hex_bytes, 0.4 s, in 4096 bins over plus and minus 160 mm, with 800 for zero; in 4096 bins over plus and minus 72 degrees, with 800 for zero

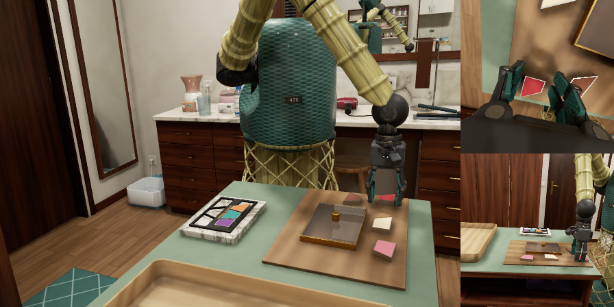R 388 429 940, 0 100 0, -90 0 44, 57. Base. Camera 464, -2 29 96, 100 7 0

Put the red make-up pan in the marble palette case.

8077F8801800800800CDE800800800
